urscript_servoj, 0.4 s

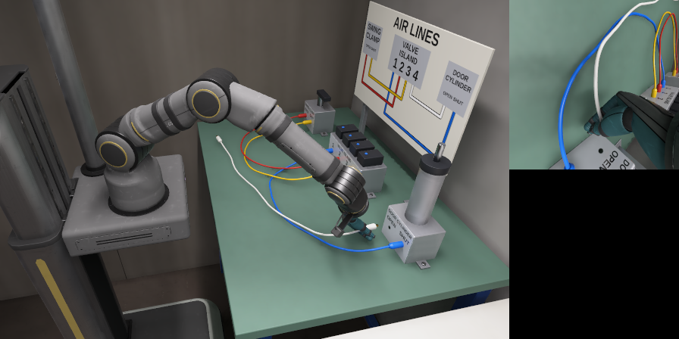R joints 26 51 -3 76 -137 -43 9, 595 -210 28, 62 -35 -70, -5 87 -49, 0, tips 6 39 104, 15 37 103, 5 38 52. Torso joints 576. Base. Camera 198 -746 655, 17 80 -58, 98 -21 0
servoj([0.4578, 0.8849, -0.0475, 1.3276, -2.3916, -0.7419, 0.1489])
rq_move(255)
set_thumb([0.006, 0.039, 0.104])
set_index([0.015, 0.037, 0.103])
set_middle([0.005, 0.038, 0.052])
set_torso([0.576])
set_base([0.000, 0.000, 0.0000])

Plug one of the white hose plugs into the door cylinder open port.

servoj([0.6542, 0.8153, 0.1394, 1.5477, -2.1149, -0.6743, -0.0799])
set_thumb([0.013, 0.047, 0.102])
set_index([0.016, 0.030, 0.100])
set_middle([0.005, 0.038, 0.053])
